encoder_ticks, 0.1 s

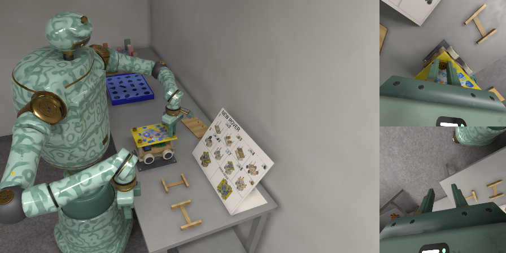R joints 46 75 -42 122 120 -118 66, 373 -368 222, 1 0 -100, -26 97 0, 42. L joints 74 33 -79 106 111 -115 -97, 436 121 175, 0 -1 -100, -44 -90 1, 19. Torso joints 368. Base. Camera 602 -929 1008, -6 80 -59, 99 12 6
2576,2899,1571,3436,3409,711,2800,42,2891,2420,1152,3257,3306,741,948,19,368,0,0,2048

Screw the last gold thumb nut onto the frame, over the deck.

2579,2900,1571,3438,3412,708,2802,42,2859,2415,1194,3258,3313,694,663,9,366,0,0,2048
